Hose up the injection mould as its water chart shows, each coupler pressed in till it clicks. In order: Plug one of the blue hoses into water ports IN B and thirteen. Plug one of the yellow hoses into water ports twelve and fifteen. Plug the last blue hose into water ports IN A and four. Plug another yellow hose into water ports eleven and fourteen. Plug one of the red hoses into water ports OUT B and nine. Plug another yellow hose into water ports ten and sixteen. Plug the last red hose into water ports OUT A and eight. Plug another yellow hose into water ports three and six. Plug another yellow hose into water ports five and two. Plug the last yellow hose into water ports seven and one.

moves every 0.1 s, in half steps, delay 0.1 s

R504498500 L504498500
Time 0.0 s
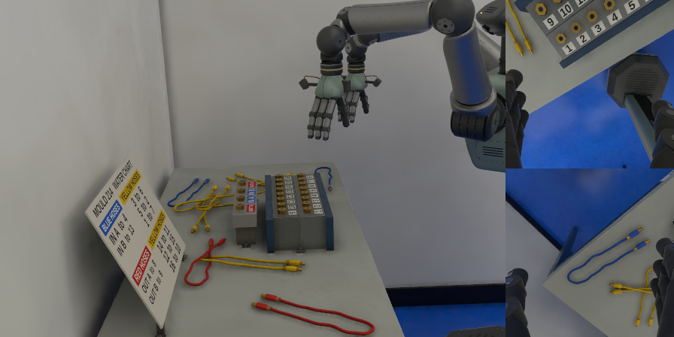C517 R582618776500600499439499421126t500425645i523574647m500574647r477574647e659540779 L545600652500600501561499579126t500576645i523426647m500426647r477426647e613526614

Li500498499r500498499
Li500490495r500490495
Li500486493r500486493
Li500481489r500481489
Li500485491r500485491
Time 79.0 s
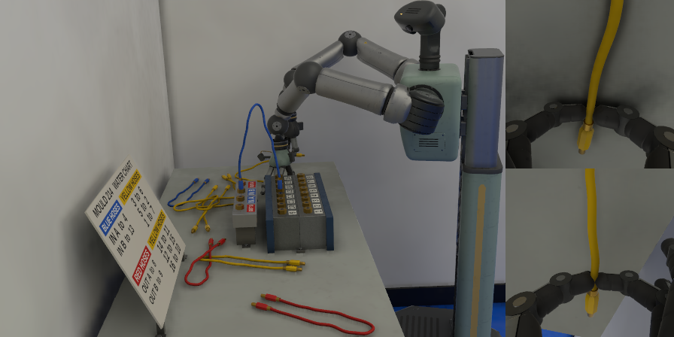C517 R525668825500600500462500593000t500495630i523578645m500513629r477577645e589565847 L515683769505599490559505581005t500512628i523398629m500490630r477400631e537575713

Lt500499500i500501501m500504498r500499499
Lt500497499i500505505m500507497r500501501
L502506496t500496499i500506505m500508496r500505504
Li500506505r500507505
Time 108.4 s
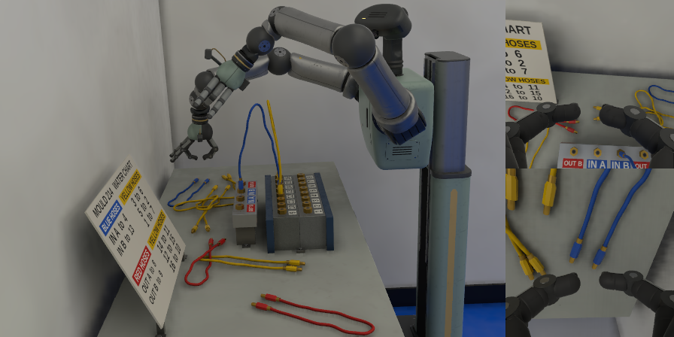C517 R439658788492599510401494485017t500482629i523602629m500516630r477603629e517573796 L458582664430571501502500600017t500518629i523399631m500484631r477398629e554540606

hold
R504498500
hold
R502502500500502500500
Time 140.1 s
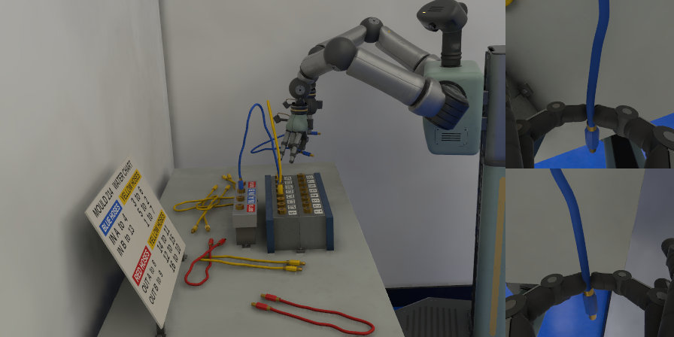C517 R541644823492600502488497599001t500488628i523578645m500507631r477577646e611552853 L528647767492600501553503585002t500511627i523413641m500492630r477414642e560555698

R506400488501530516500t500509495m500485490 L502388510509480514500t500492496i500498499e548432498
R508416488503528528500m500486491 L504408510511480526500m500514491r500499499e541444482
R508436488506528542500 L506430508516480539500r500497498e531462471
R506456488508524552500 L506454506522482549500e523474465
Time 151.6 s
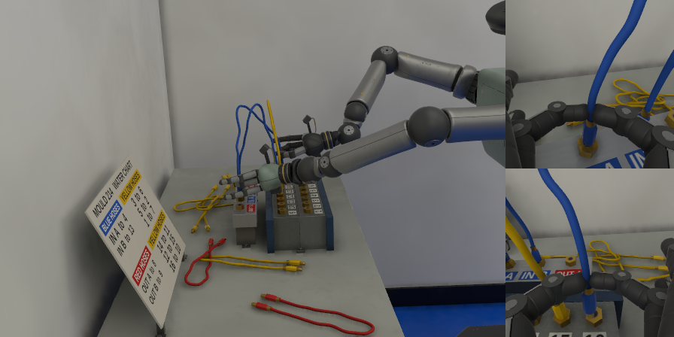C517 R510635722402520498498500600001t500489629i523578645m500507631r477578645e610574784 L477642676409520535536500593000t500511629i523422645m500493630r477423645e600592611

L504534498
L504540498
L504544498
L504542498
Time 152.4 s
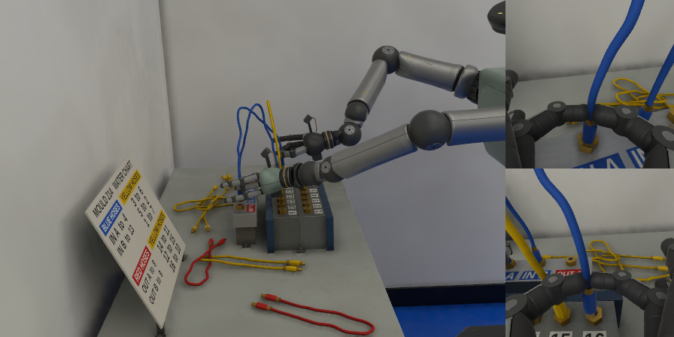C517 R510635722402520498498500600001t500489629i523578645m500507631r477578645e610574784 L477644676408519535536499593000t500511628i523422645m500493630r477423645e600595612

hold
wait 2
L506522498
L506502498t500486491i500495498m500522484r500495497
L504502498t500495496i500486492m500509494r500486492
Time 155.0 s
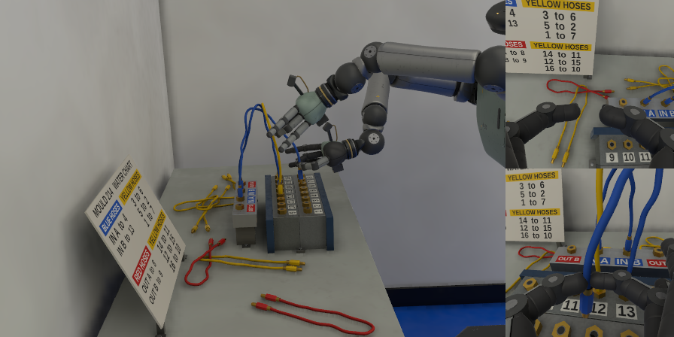C517 R521633677403521485485500599000t500489629i523577645m500507631r477578645e601581760 L505593625418557505506499600017t500518629i523400631m500484630r477400631e628554582

Rm500479485r500499500 L511462468498492498500
Rt500511493i500499500m500482487 L507480484
Rt500508495m500485490 L504492496500498500500
hold
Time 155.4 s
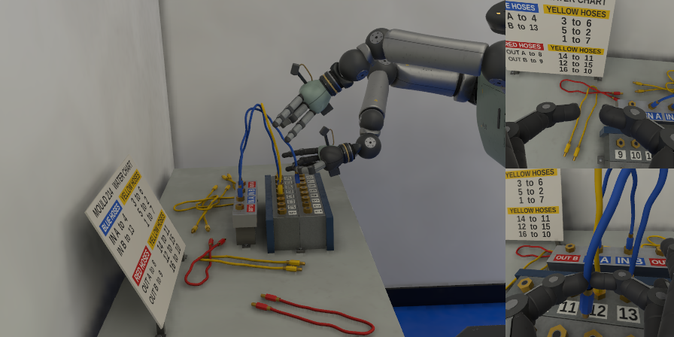C517 R519635677403521485484500599000t500489629i523577646m500507631r477577645e601580758 L507587618418558501502500600017t500518629i523400631m500484630r477400631e632551581

Ri500501500
hold
Rr500501500
R504498504 L504496506
R504498504 L504496506
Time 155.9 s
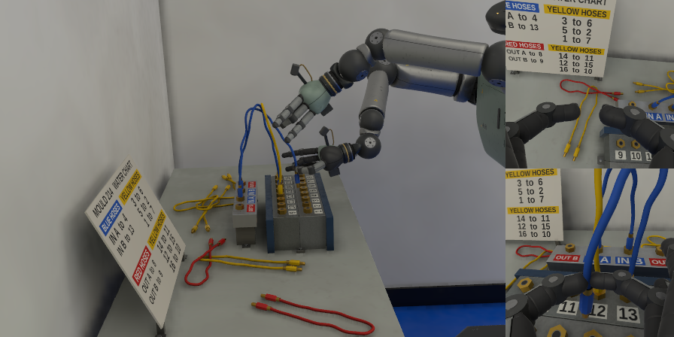C517 R519635677403521485484500599000t500489629i523578646m500507631r477578645e601580758 L507587618418558501501500600017t500518629i523400631m500484630r477400631e632551581

hold
L504498502
L504498502
hold
R508502504
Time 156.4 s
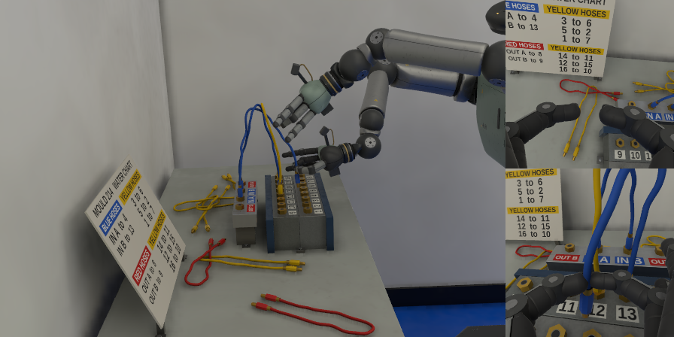C517 R519635678403521485484500599000t500489629i523578646m500507631r477578645e601580759 L507587619418558501501500600017t500518629i523400631m500484630r477400631e632551581

R514508507
R520512511
R522512511
R518508507
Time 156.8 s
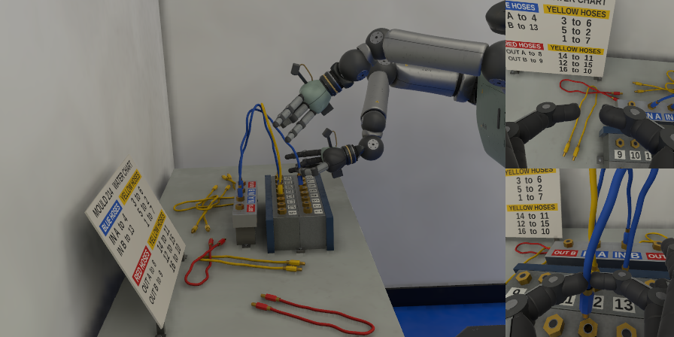C517 R522637679403521485484500599000t500489629i523578646m500507631r477578645e601581760 L507587619418558501501500600017t500518629i523400631m500484630r477400631e632551581

hold
R504500502
hold
hold
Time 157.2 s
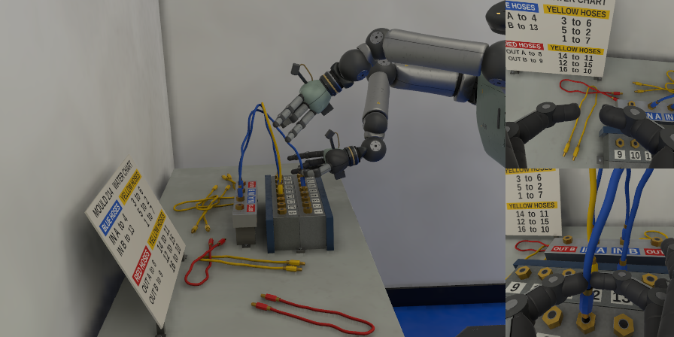C517 R523639680403521485484500599000t500489629i523578646m500507631r477578645e601581761 L507587619418558501501500600017t500518629i523400631m500484630r477400631e632551581

hold
R502504502
R502510502
R500512502
R498510500
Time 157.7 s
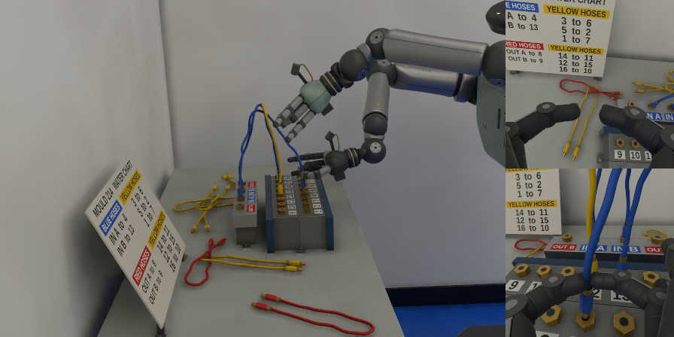C517 R523640680403521485484500599000t500489629i523578646m500507631r477578645e601582760 L507587619418558501501500600017t500518629i523400631m500484630r477400631e632551581

R500508498
R506512496t500511494m500482488
R510514496t500512492m500480485
R514514495t500514491m500477483
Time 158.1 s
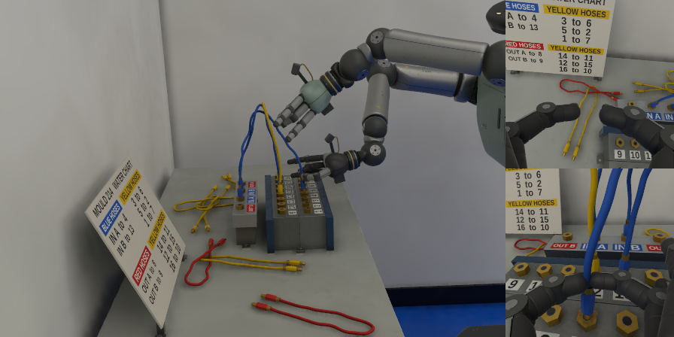C517 R523641679403520485485500599000t500489629i523578646m500507631r477578645e601582759 L507587619418557501501500600017t500518629i523400631m500484630r477400631e632551581

Rt500515489m500475480
R506508500t500517488m500473478
Rm500472477
Rt500517488
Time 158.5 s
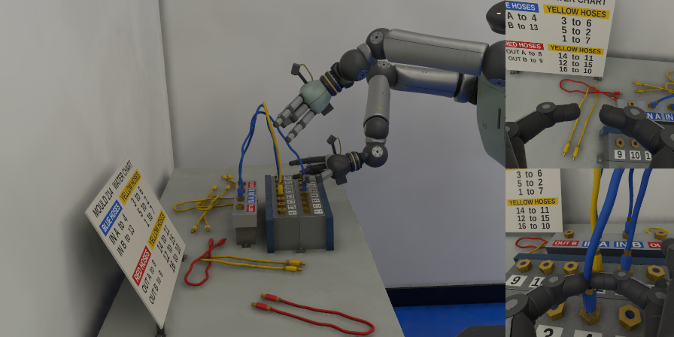C517 R524642678403520485485500599000t500490628i523578646m500507631r477578645e601583758 L507587619418557501501500600017t500518629i523400631m500484630r477400631e632551581

R504508500
R504512498
R506518498
R506522498
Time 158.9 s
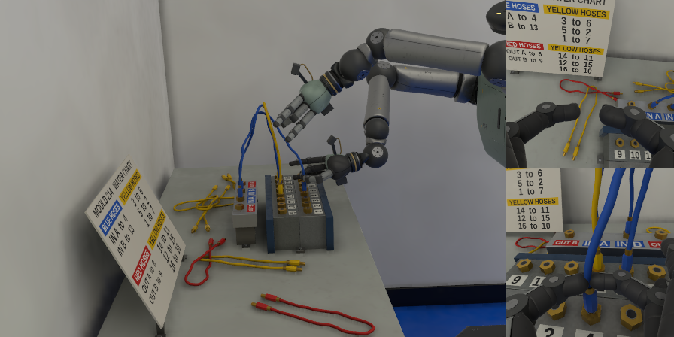C517 R524643678403520485485500599000t500490628i523578646m500507631r477578645e601583758 L507587619418557501501500600017t500518629i523400631m500484630r477400631e632551581

R504528500
R504534500t500516489i500500499m500474480
R504534502i500501499m500474479r500501499
R504530502
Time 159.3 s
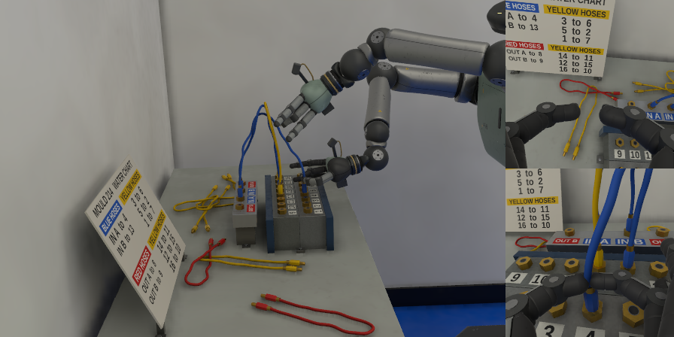C517 R524644678403519485485500599000t500490628i523577645m500507631r477578645e600584757 L507587619418557501501500600017t500518629i523400631m500484630r477400631e631551581

Rt500517488m500473478
R504530500t500516489m500474480
Rm500473479
R504528500i500501500
R504514500t500511493i500507497m500480486r500506497
R504502502t500502498i500516491m500495495r500514492
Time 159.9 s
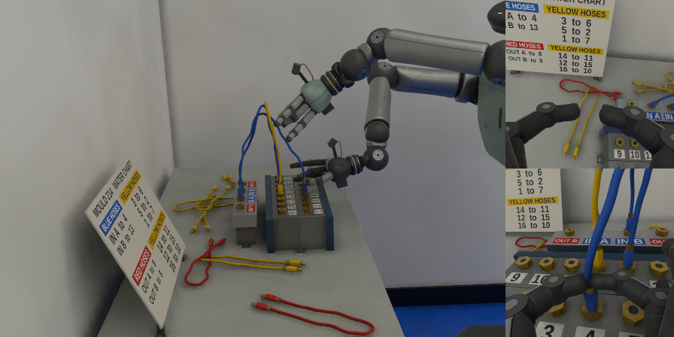C517 R524644678403519485485500599000t500490628i523579645m500507630r477579644e600584756 L507587619418557501501500600017t500518629i523400631m500484630r477400631e631551581

R504500500t500495501i500519488m500506500r500518489
R506500502t500494501i500516488m500508500r500514491 L506496502
R522498505500500500500t500494501i500510492m500507500r500510493 L526490501500500496500
R538490510500500498500t500498501m500503500r500507494 L548486502500500492500
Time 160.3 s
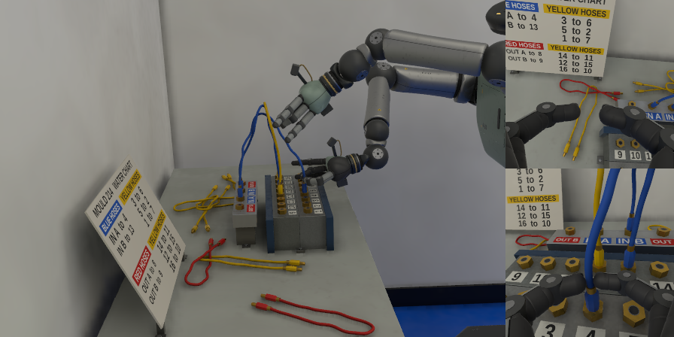C517 R525644678403521485484500599008t500486628i523598634m500512630r477596635e600584757 L507587619418558501501500600017t500518629i523400631m500484630r477400631e632551581

R543474520500500492500t500497500m500503500 L568482501500500488500e528480491
R537458529501500484500m500501500 L578480501499500486500e532476491
R533446535503500480500 L576482501499500486500
R531442537503500476500 L568486499497500486500
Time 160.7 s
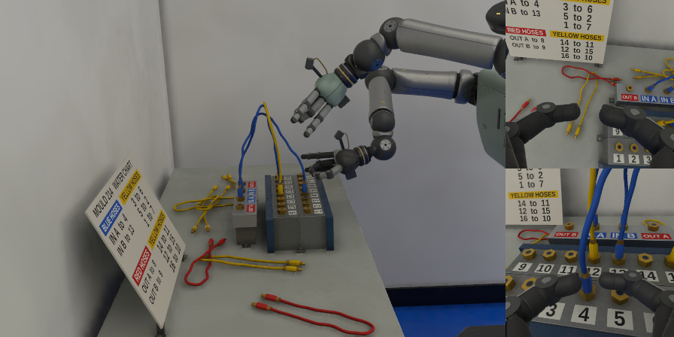C517 R532639681405527485484500599016t500483629i523603629m500516630r477602629e601588767 L520584618423564501501500600017t500518629i523400631m500484630r477400631e638547578

R532438539499502474500e507494522 L552490498500500488500
R532438541493506476500e511448514 L538490500500500490500
R529442537481514477500e516418509 L522494501
R525450531469522477500e520416507 L510496504
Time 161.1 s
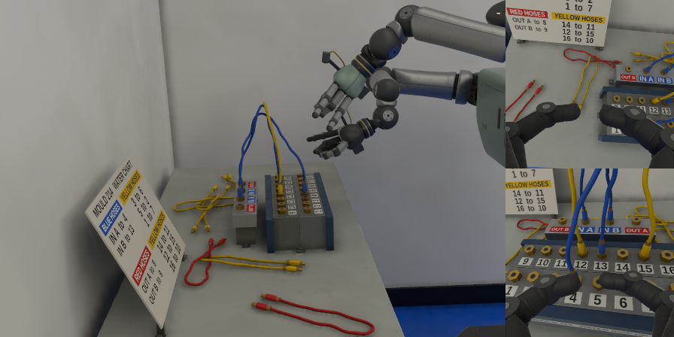C517 R539627690411544485485504599017t500482629i523603629m500516630r477602629e603586773 L531582618429570501501500600017t500518629i523400631m500484630r477400631e643545576

R519460523457528482500e522424503
R515468517449534484500e524426499
R513474514447538486500e524430495
R513474514445538488500e528434495
